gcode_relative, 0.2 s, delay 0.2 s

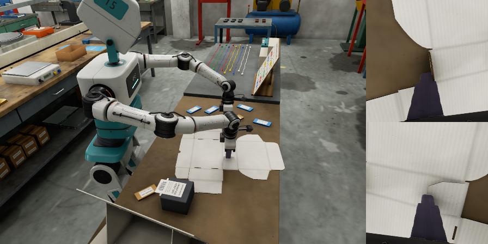R 597 -93 835, -1 26 -97, 1 -97 -26, 0. L 595 101 840, 0 -25 -97, 1 -97 25, 0. Base. Camera 539 -1127 1700, -13 83 -54, 99 12 -5

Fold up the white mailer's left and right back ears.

T1 G91 G1 X-0.2 Y2.3 Z-6.4
T2 G91 G1 X0.1 Y-1.6 Z-6.4 A-0.3 B0.0 C0.1 S0.0
